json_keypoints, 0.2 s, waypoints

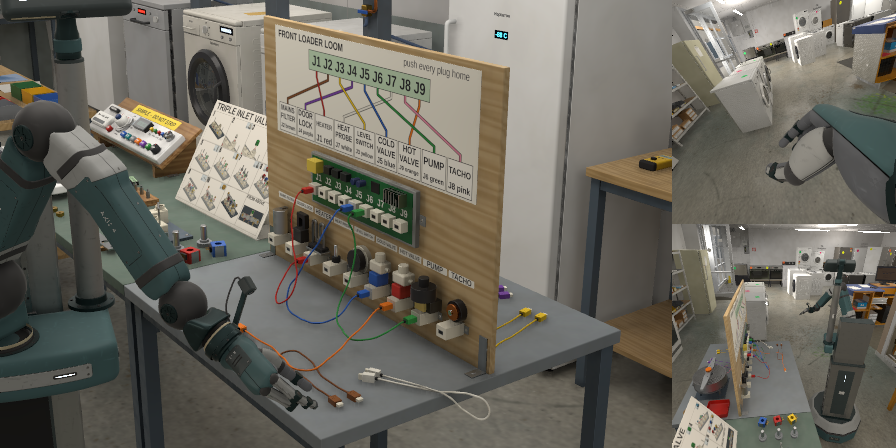R 486 451 232, 3 81 -58, 99 -11 -11, 18, tips 15 24 124, 15 70 126, 6 44 75. Base. Camera 1826 73 995, -90 29 -33, 31 95 -1
{"arm": {"points": [482.6, 353.5, 302.0, 467.4, 453.3, 234.5, 504.8, 449.0, 230.3], "thumb": [15.0, 23.8, 124.4], "index": [15.0, 69.7, 125.8], "middle": [5.9, 43.7, 74.7]}, "base": [0.0, 0.0, 0.000]}

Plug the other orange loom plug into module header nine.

{"arm": {"points": [482.6, 353.7, 301.5, 467.3, 453.7, 234.1, 505.2, 449.2, 229.8], "thumb": [15.2, 23.2, 124.3], "index": [14.8, 69.9, 125.7], "middle": [5.9, 43.6, 74.6]}, "base": [44.4, 2.2, 0.107]}
